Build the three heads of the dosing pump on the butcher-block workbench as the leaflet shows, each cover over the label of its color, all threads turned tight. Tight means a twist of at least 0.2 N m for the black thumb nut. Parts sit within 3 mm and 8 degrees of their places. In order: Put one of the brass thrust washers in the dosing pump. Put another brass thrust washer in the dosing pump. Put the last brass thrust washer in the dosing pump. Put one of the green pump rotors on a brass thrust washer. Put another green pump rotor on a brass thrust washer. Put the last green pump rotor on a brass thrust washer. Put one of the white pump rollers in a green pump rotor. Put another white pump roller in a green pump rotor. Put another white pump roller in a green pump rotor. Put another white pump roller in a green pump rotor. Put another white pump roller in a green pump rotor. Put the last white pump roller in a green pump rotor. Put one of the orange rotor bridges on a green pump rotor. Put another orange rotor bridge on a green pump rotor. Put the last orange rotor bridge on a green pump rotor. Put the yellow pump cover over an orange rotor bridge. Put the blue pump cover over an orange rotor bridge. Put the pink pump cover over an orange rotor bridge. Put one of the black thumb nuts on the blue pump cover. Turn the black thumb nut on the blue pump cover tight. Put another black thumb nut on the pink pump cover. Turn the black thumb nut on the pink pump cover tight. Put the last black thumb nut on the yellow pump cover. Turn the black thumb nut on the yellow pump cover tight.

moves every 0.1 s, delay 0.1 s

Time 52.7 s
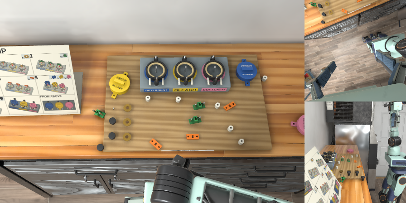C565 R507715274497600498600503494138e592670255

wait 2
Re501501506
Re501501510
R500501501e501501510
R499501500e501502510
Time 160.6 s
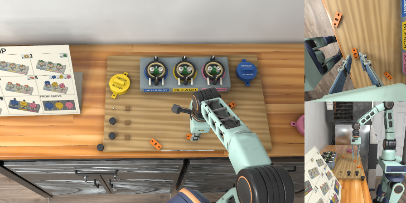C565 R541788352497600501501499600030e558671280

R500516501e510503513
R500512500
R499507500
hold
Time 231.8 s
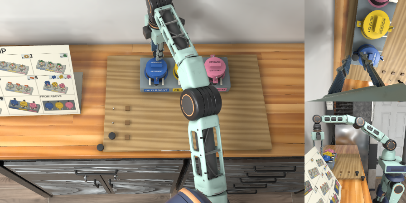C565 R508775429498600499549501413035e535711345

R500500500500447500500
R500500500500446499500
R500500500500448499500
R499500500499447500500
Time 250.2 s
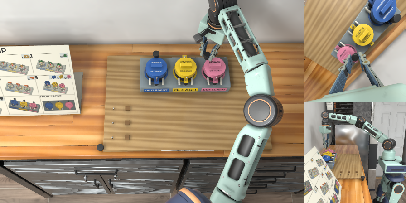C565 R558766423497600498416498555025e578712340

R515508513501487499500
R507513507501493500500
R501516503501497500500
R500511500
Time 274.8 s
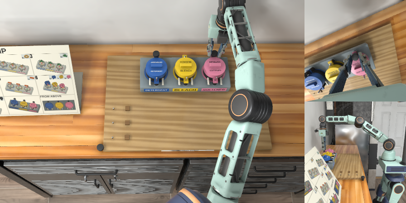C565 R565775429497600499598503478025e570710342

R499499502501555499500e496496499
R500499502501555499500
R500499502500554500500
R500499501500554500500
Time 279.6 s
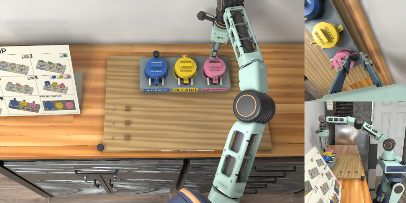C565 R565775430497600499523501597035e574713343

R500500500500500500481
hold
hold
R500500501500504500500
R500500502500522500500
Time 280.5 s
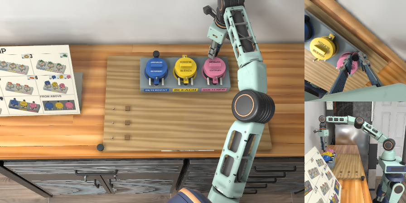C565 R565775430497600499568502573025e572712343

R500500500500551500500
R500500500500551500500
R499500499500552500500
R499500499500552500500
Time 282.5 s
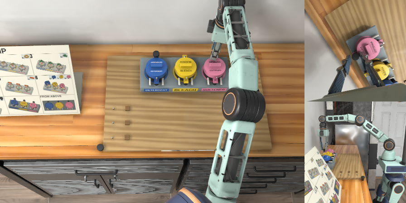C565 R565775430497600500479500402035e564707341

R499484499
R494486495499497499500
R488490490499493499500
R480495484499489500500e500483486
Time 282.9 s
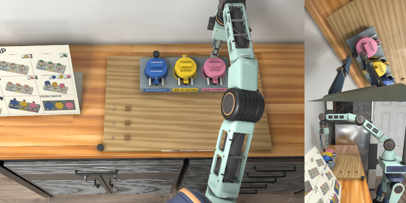C565 R564770429498600500481499402035e563706341

R473499478499485500500e500479482
R467502473499482500500
R461503470498480500500
R459503468498479500500
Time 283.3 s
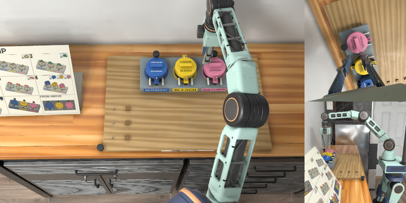C565 R552769420498600499502499400035e562696333

R459504468498478501500
R460504469497478501500
R460506469497479501500
R460508469498479501500e494491488
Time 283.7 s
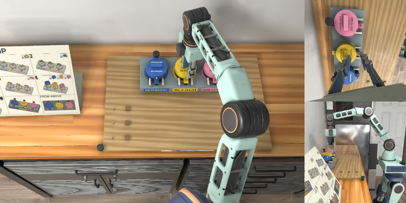C565 R534770406499600496535497406035e558688324

R459508468498478501500e494492490
R460508468497479501500e492494492
R460509469497479501500e491495494
R461509470498479501500e492497496
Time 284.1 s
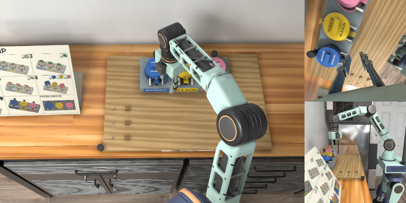C565 R516774392500600493564495423035e554684319

R460509469498479502500
R460509469497479502500
R459509469497479502500
R460509470498479502500
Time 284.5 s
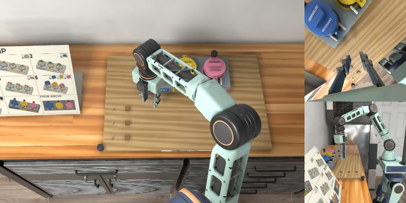C565 R498778378501600491585495448035e550683318

R460509469498479502500
R460509469498479502500
R459509469497479502500e487507511
R459508469497479502500e486509513
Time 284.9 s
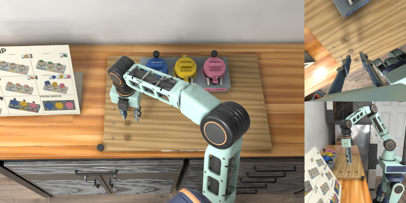C565 R480782364501599488598496478035e544684319

R459509470498479503500e484510513
R460509470498479503500
R463508471498481503500
R471506478498485502500
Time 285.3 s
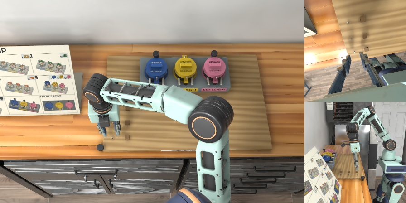C565 R462785350502599486599499511035e536688325

R480505485498490502500
R491503493499496502500
R498501498500499501500
hold
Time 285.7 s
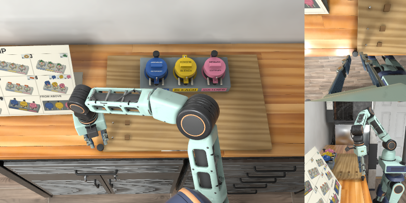C565 R453788342502599484596502526035e530691327

hold
R500503501497501500500
R500506502495502499500
R501510502495503498500
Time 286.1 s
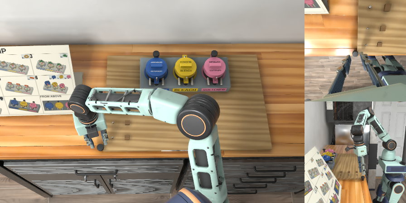C565 R453788342502598483597502526035e530692328

R500513500496502499500
R500514497498501500500
R501513497
R501509498
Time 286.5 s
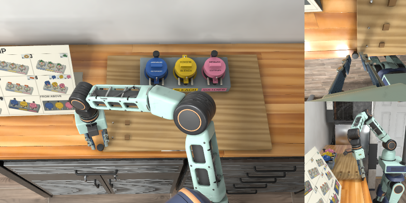C565 R453793343503597477597502523035e529696331

R500506499
hold
R500501499
hold
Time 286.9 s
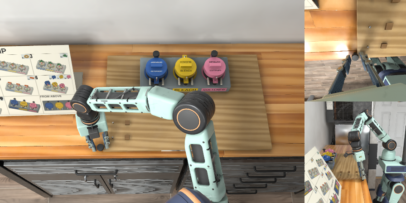C565 R454796342503597477597502523035e529696332

hold
R500501500500500500481
hold
hold
R499499499
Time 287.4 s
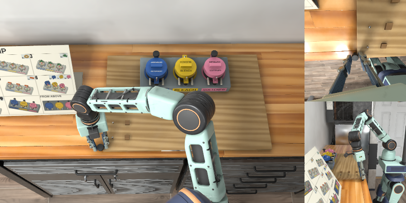C565 R454796342503597477597502523026e529696332

R500491500
R501481501e505496497
R502475502500499500500
R505474504500497501500
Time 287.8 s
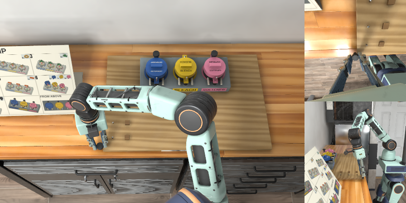C565 R454791342503597477597502523025e530695331

R509477509500492501500
R514481515501487502500
R523485524502479504500
R532486532502471505500e528500504
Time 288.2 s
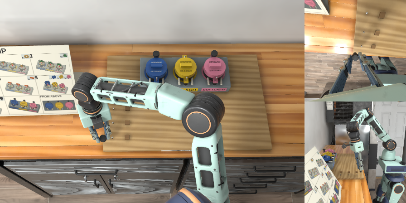C565 R459781347503598479592505538025e534692329

R535487535502468505500e529504507
R535490537503467504500e528505507
R535491537503466504500
R535490536503466504500
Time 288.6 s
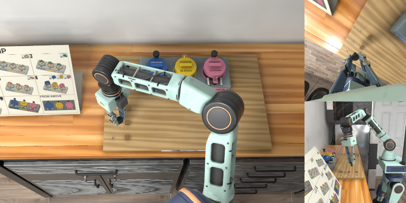C565 R474776363502599485562510577025e547693331

R535490536503466503500
R535490537503466502500e524510506
R535490537503466501500e523512507
R536490537503466501500e522512506
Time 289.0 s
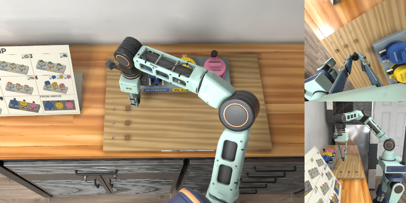C565 R490771380501600492516508598025e558696333

R535490537504466501500e520512506
R535490537504465500500e518512506
R535491538504465499500e516513506
R535493537504466499500
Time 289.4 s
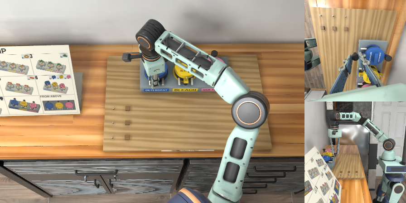C565 R506767396501600499464501593025e567702337

R536494537504466498500
R535494538504465498500
R535495538504465497500
R535497537504466497500e508516509
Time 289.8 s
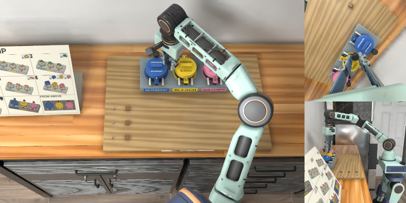C565 R522765413500600506422497563025e573708339

R530498532503471497500e506515508
R524500525503476497500e504511506
R516505518503482497500
R511510513502488498500
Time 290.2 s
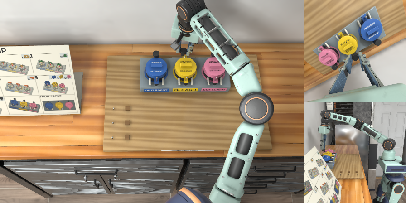C565 R535765425500599511404497526025e575714343

R506515507501493499500
R502517502
R500511500
R499503500
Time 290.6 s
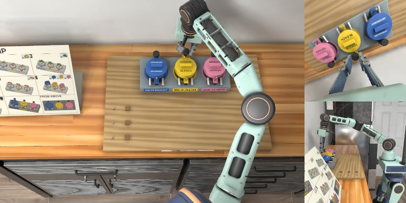C565 R537771428500599513402498518025e578717344

hold
hold
R500500499503500499500
R500501499505500499500
hold
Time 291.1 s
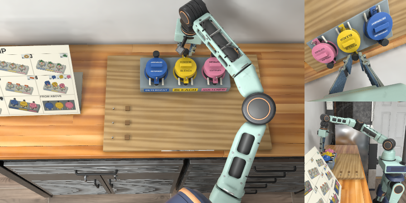C565 R537772428501599515402498518025e579717343

R500501500501500500500
R499504500
R500505499
R500504500
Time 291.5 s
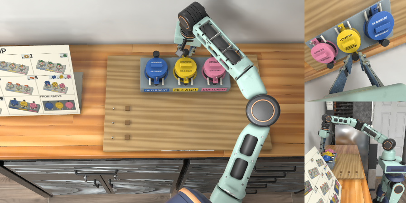C565 R537772428501598518402498518025e581716342

R500502500500502500500
R499501500500508500500
R499500500500515500500
R500499501500518500500e491499503
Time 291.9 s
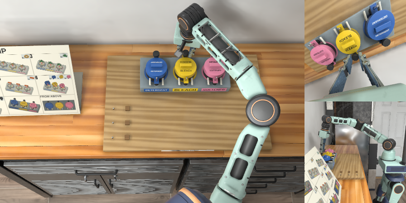C565 R537773428502598518403498523025e580716342

R500499501500519500500
R499499501500519500500
R500499500500519499500
R499500500500519499500
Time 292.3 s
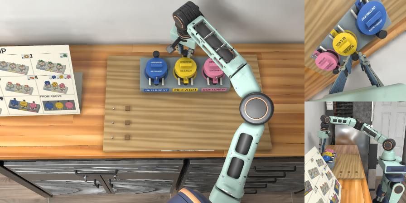C565 R537773428507599515413499550025e576715343

R500500501500519500500
R500500501501519500500
R500500501501518500500e492503505
R500499501500518500500
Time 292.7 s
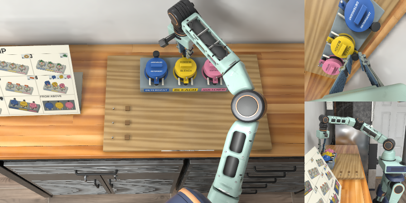C565 R536773428512599512431500573025e570714345

R500500501500518500500
R499501501500511500500
hold
hold
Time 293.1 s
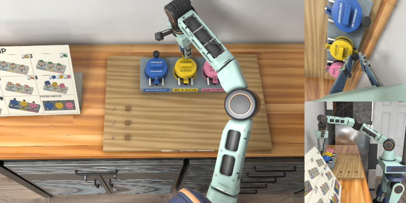C565 R536773428515599508451501587025e566715346

R501500500
hold
hold
hold
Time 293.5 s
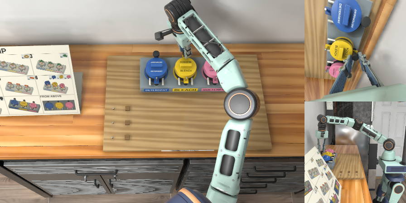C565 R536773428515599508451500587025e566715346

R501500500
hold
hold
R501500500500500500514
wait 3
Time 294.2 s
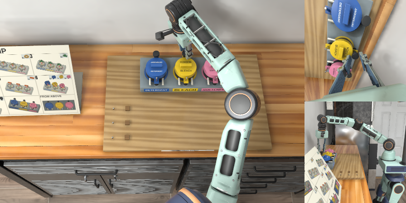C565 R537773428515599508451500587038e567715346

R500502501497497504500
R501504501494493509500
R503506501493492511500
R502504501493489511500
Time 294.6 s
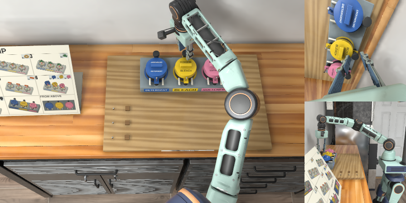C565 R537774429508600504446501584039e567717347

R501502501495474506500
R500501500498458502500
R499500500500451500500e502506503
R500500500500454499500
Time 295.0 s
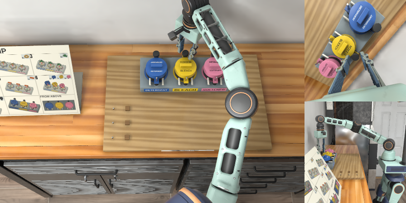C565 R537775429497600498418499557039e568722350

R500500500500471499500
R499499500500490500500
hold
hold
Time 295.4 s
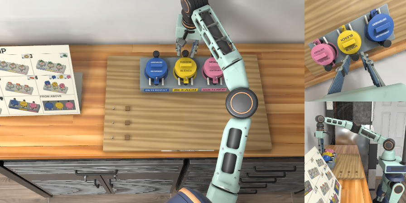C565 R537775429497600498401498516039e568723350

R500501500500500500477
hold
hold
R500500500500504500500
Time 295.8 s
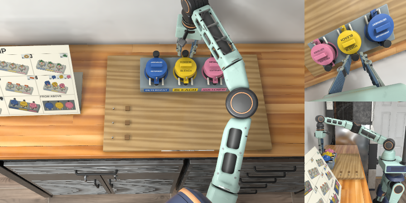C565 R537775429497600498401498516028e568723350

R501500500500523500500
R501500500500544500500e500498499
R501500500500554500500
R501500500500555500500
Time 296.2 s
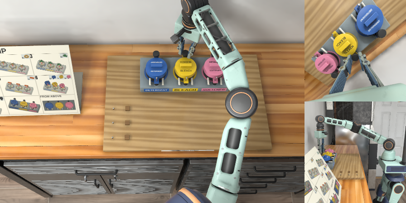C565 R537775429497600498418499557025e568723350

R501500500500555500500e498496498
R501500500500556500500
R501500500500554499500
R501500500500554499500e498496499
